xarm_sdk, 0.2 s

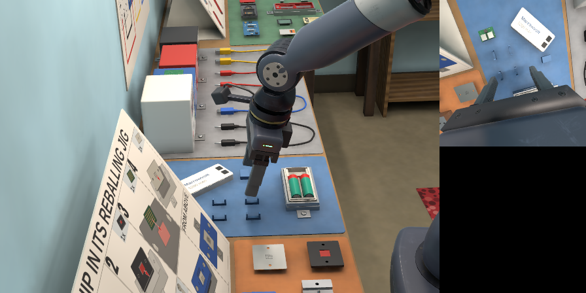R 419 -110 73, 24 -8 -97, 12 -99 11, 72. Camera 349 830 695, 11 -85 -51, -99 -11 -4
arm.set_servo_cartesian([419.0, -109.8, 73.1, 173.6, -13.4, 8.4])
arm.set_gripper_position(557)

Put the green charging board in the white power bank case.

arm.set_servo_cartesian([474.7, -84.5, 73.2, 176.5, -9.2, 8.8])
